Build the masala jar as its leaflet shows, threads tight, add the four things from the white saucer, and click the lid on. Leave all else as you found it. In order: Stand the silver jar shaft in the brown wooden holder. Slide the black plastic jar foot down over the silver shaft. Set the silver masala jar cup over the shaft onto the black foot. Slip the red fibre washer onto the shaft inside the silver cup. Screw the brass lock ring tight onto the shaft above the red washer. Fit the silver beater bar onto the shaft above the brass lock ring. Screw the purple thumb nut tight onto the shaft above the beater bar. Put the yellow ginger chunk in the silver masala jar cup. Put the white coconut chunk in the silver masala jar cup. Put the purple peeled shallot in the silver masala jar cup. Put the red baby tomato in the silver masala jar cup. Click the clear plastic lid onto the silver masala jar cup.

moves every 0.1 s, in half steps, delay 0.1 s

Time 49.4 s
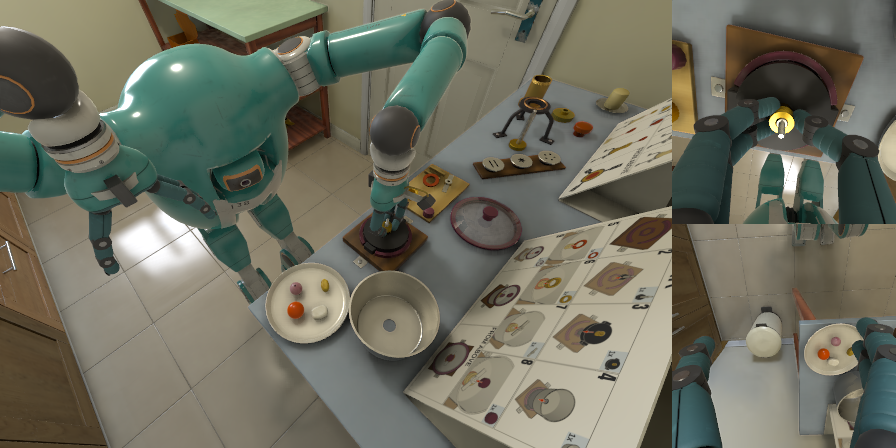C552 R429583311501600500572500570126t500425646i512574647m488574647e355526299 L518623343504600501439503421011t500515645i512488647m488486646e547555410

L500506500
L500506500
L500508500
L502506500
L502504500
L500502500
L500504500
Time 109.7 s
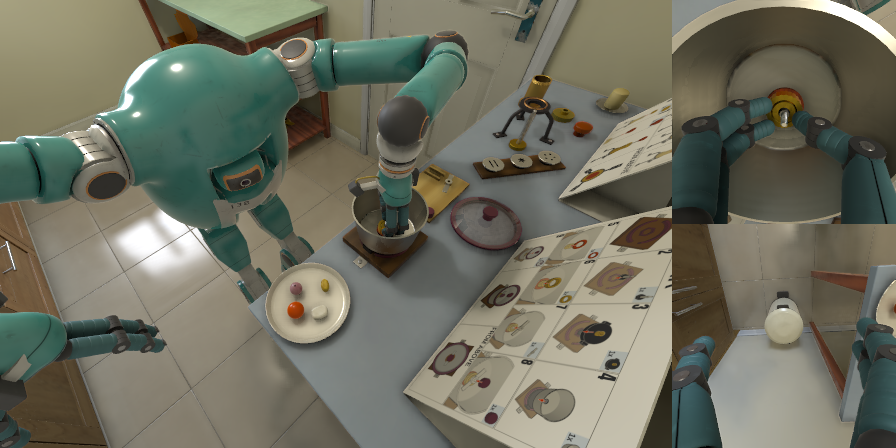C552 R423589262500600500572500570126t500425646i512574647m488574647e354537290 L519620343500600500484500599016t500516642i512481646m488484645e550569411

hold
L500500500500500500500
hold
hold
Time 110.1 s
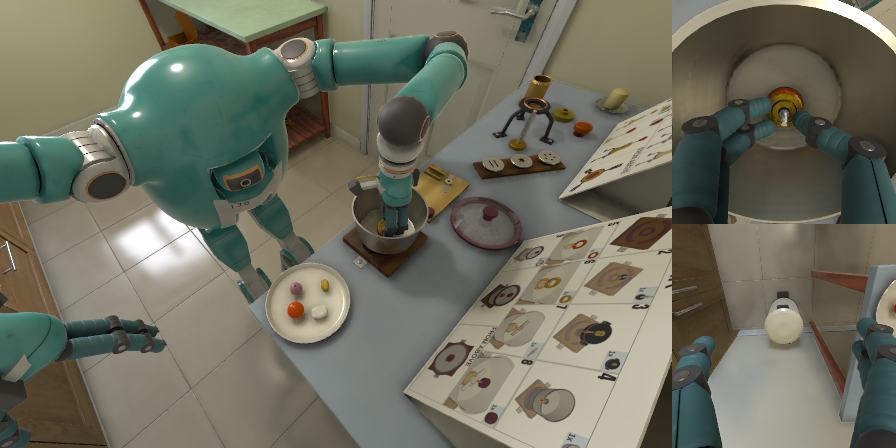C552 R423589262500600500572500570126t500425646i512574647m488574647e354537290 L519620343500600500485500599016t500516642i512481646m488484645e550569411

hold
L496504500500506500500t500475487
L494506500500510500500t500480491i500518493m500515493
Lt500495499i500506498m500502499
Lt500509502i500495500m500491501
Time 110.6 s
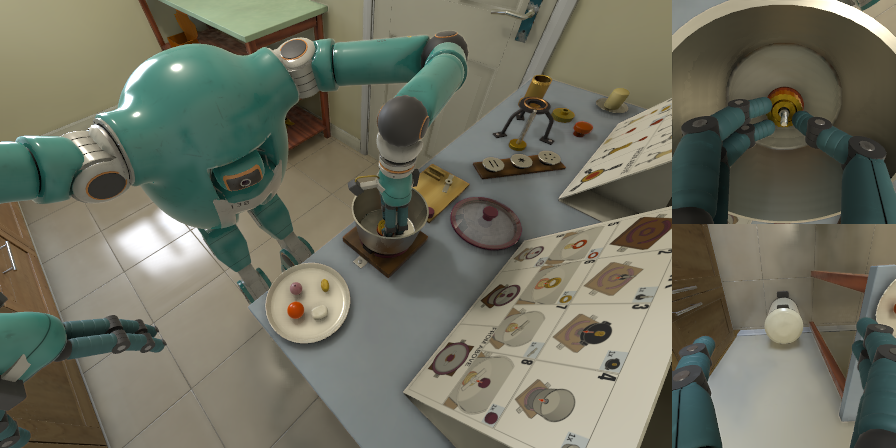C552 R423588262500600500572500570126t500425646i512574647m488574647e354537290 L519620343501600500486500599016t500516642i512481646m488484645e550569411

Lt500512503i500492501m500489501
L496508500t500514503i500491501m500488501
Lt500514504i500494501m500494501
Lt500515504i500498501
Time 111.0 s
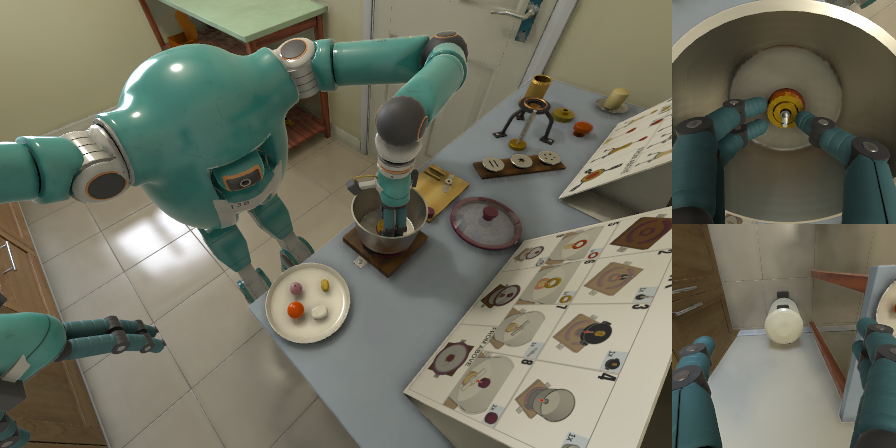C552 R423589262500600500572500570126t500425646i512574647m488574647e354537290 L519620343501600500489500599025t500519643i512477646m488477646e550569411

Lt500516504
L500506504t500514503i500501500
L502492500t500500501
L500484500t500494499
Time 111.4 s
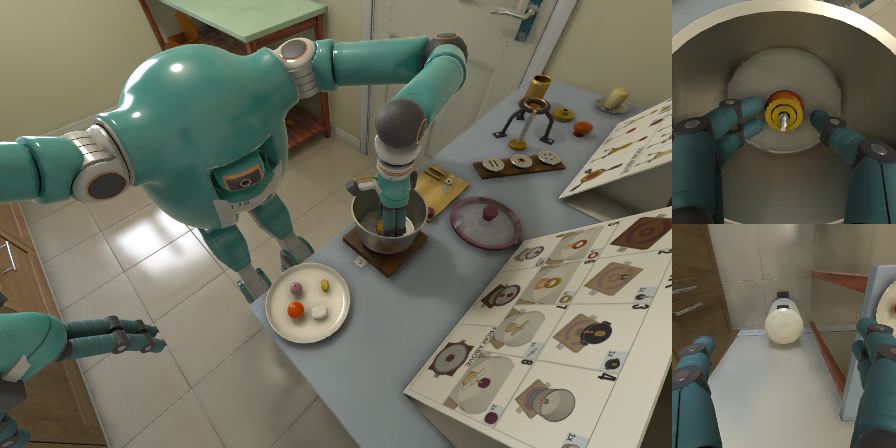C552 R423589262500600500572500570126t500425646i512574647m488574647e354537290 L518621344500600500490500599044t500535647i512473647m488473647e550569411

L500470500t500493499
L500456500500498500500t500495499
L506434504500488500500
L514420513500478502500
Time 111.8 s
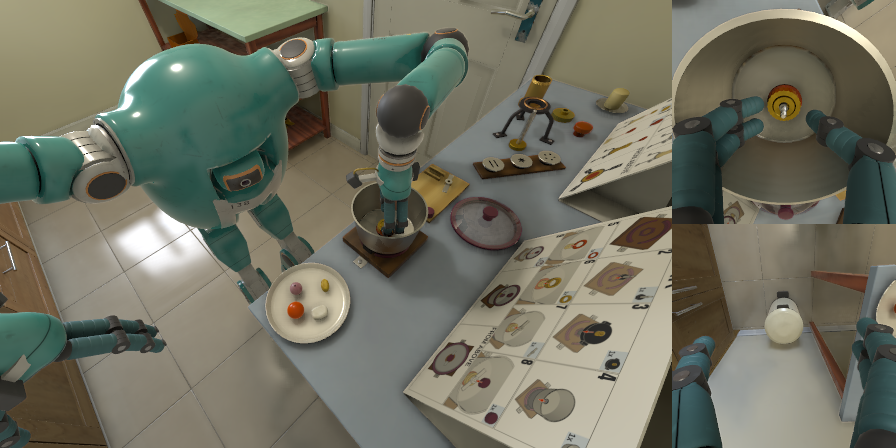C552 R423589262500600500572500570126t500425646i512574647m488574647e354537290 L519616344500600500490500599039t500529646i512474647m488473647e550567411

L535424535500468502500
L558444556500462500500
L573472569500460500500e505480588
L579498575502462500500
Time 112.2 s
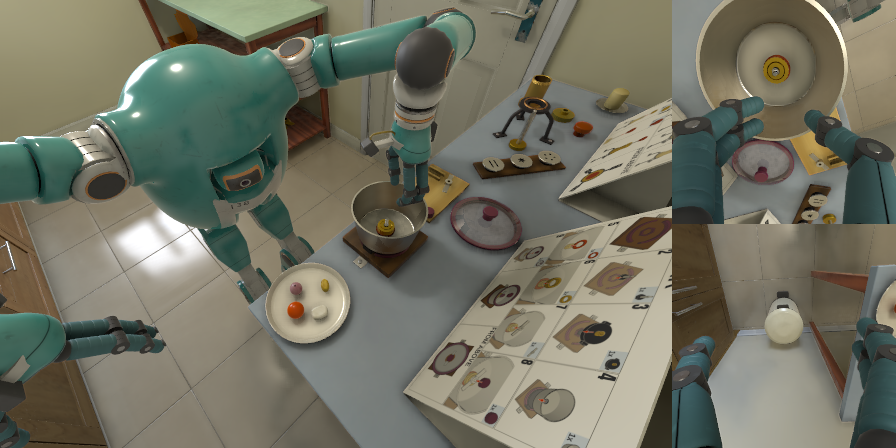C552 R423589262500600500572500570126t500425646i512574647m488574647e354537290 L526599350500600499468500595037t500528646i512474647m488473647e550560419

L579516575502462500500
L577528573500462500500
L575534573500460500500
L575540571500460500500
